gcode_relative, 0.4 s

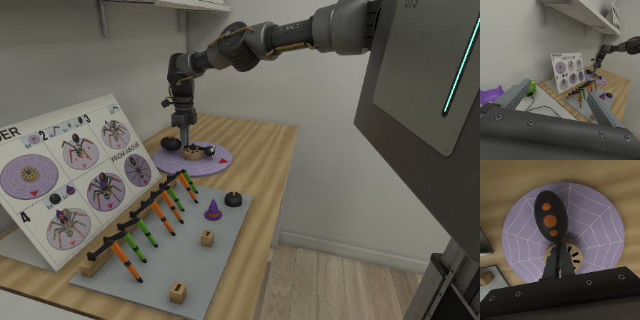R 578 -613 64, 0 0 -100, -18 -98 0, 5. L 545 293 306, 51 -85 -15, -86 -51 -4, 110. Base. Camera 316 362 485, 5 -90 -44, -100 -8 5

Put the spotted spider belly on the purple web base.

T1 G91 G1 X-0.1 Y-0.2 Z-9.1 A0.0 B0.0 C0.0 S0.2
